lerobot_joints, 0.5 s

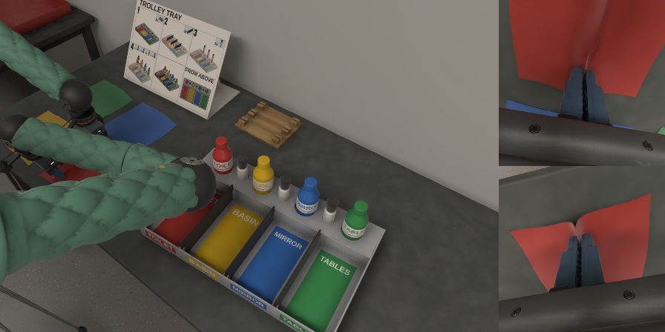R joints 60 7 -101 112 47 -92 107, 456 212 27, 18 0 -98, -2 100 0, 3. L joints 85 48 -122 118 68 -61 78, 594 214 27, 0 0 -100, -2 100 0, 2. Torso joints 796. Base. Camera 207 -701 922, 52 41 -75, 62 -79 0
{"right_j1.pos": 60.1, "right_j2.pos": 7.3, "right_j3.pos": -101.0, "right_j4.pos": 112.1, "right_j5.pos": 46.8, "right_j6.pos": -91.8, "right_j7.pos": 107.0, "right_grip.pos": 2, "left_j1.pos": 85.5, "left_j2.pos": 47.8, "left_j3.pos": -122.0, "left_j4.pos": 118.2, "left_j5.pos": 68.1, "left_j6.pos": -60.9, "left_j7.pos": 78.2, "left_grip.pos": 2, "t1.pos": 795.6, "forward.pos": 0.0, "left.pos": 0.0, "turn_left.pos": 0.0}

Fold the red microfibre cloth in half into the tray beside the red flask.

{"right_j1.pos": 62.1, "right_j2.pos": 7.1, "right_j3.pos": -99.1, "right_j4.pos": 114.5, "right_j5.pos": 49.6, "right_j6.pos": -94.1, "right_j7.pos": 107.9, "right_grip.pos": 4, "left_j1.pos": 88.7, "left_j2.pos": 48.9, "left_j3.pos": -121.7, "left_j4.pos": 120.7, "left_j5.pos": 70.6, "left_j6.pos": -62.8, "left_j7.pos": 78.1, "left_grip.pos": 4, "t1.pos": 794.1, "forward.pos": 0.0, "left.pos": 0.0, "turn_left.pos": 0.0}
